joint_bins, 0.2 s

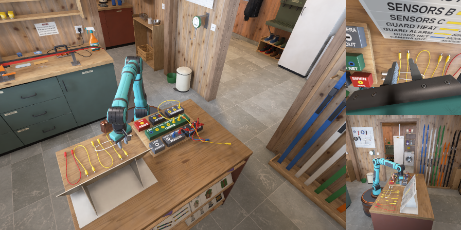R joints 12 11 82 -1 88 129, 748 -156 148, -3 -2 -100, 63 -78 0, 30. Base. Camera 1442 -65 979, -71 20 -67, 23 97 4

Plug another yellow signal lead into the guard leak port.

148 131 131 149 107 122 69 128 128 128
